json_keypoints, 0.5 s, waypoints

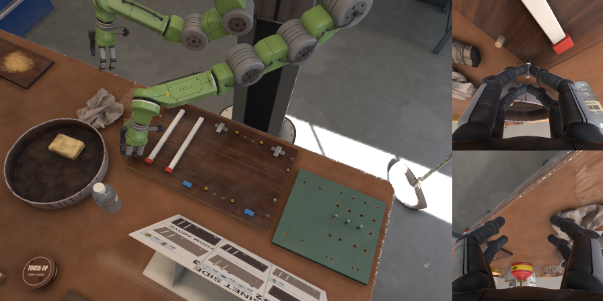R 216 -595 95, 24 -24 -94, 68 73 -1, 72, tips 18 -44 146, 18 44 146, -18 44 146, -18 -44 146. L 531 -346 53, 24 -33 -91, 80 60 -1, 1, tips 18 9 146, 18 -8 147, -18 -6 146, -18 5 146. Base. Camera 983 112 1064, -48 -12 -87, -30 95 3
{"right": {"points": [186.3, -566.7, 207.7, 184.3, -628.8, 95.3, 246.9, -561.5, 94.5], "thumb": [18.1, -43.9, 146.4], "index": [18.4, 44.0, 146.1], "middle": [-18.4, 43.6, 146.1], "ring": [-18.4, -44.0, 146.0]}, "left": {"points": [502.0, -305.9, 162.6, 538.9, -339.3, 52.9, 522.1, -351.9, 53.1], "thumb": [18.2, 8.8, 146.4], "index": [18.4, -8.3, 147.0], "middle": [-18.4, -6.0, 145.6], "ring": [-18.4, 5.0, 145.5]}, "base": [0.0, 0.0, 0.000]}

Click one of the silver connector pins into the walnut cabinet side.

{"right": {"points": [186.9, -566.9, 207.4, 184.5, -629.3, 95.0, 247.7, -561.5, 94.2], "thumb": [18.2, -44.4, 146.4], "index": [18.4, 44.3, 146.1], "middle": [-18.4, 44.0, 146.1], "ring": [-18.4, -44.4, 146.0]}, "left": {"points": [502.6, -305.5, 162.5, 541.3, -337.2, 52.7, 520.6, -352.8, 52.9], "thumb": [18.2, 12.0, 146.8], "index": [18.4, -10.8, 147.1], "middle": [-18.4, -8.6, 145.6], "ring": [-18.4, 7.9, 145.5]}}
